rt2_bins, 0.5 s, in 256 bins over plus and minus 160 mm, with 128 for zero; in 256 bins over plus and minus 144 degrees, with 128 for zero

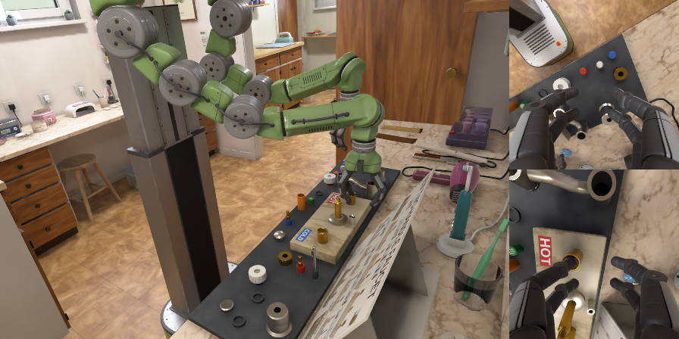R 559 84 77, -1 1 -100, 99 15 0, 51, tips 18 -34 146, 18 33 146, -18 33 146, -18 -33 146. L 438 308 142, 1 0 -100, 51 86 0, 46, tips 19 31 147, 18 -31 147, -18 -30 147, -18 30 147. Base. Camera 816 -739 593, -54 72 -43, 82 56 -10

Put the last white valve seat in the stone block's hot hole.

0 128 128 151 128 128 128 154 128 128 128 128 128 128 128 128 128 128 128 128 128 125 127 128 128 128 162 128 128 128 128 128 128 128 128 128 128 128 128 128 128 128
